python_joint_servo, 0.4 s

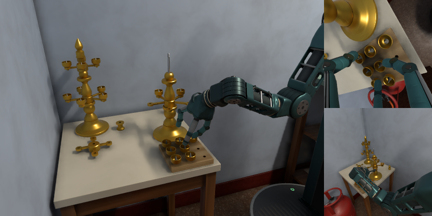R joints -7 25 92 -53 -85 -116, 589 -68 802, 26 -25 -93, -38 86 -34, 66, tips 0 -56 152, 17 10 153, -42 24 153. Torso joints 565. Base. Camera 890 656 1252, -25 -88 -41, -96 28 -3
arm.servo_j([-0.121, 0.435, 1.609, -0.926, -1.483, -2.030])
arm.gripper.move(0.066)
arm.move_thumb(0.000, -0.056, 0.152)
arm.move_index(0.017, 0.010, 0.153)
arm.move_middle(-0.042, 0.024, 0.153)
torso.move(0.565)
base.move(0.000, 0.000, 0.000)

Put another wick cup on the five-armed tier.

arm.servo_j([-0.123, 0.478, 1.492, -0.957, -1.452, -1.987])
arm.move_thumb(0.000, -0.056, 0.153)
arm.move_index(0.017, 0.009, 0.153)
arm.move_middle(-0.042, 0.025, 0.154)
